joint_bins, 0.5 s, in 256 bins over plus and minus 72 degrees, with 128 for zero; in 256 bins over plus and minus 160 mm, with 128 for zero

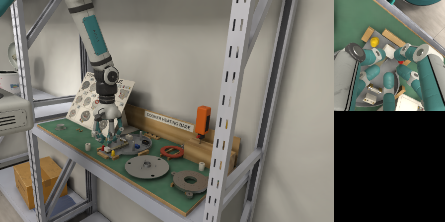R joints 5 28 129 1 22 -77, 452 -31 87, 0 0 -100, 31 95 0, 28, tips 0 -23 147, 23 -7 147, 11 18 146, -14 18 147, -23 -7 146. Torso joints 839. Base. Camera -56 -703 451, 77 58 -28, 62 -78 6

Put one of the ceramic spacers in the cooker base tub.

108 129 134 125 121 199 45 128 128 128 128 128 128 129 128 128 129 128 128 129 128 128 128 128 128 128
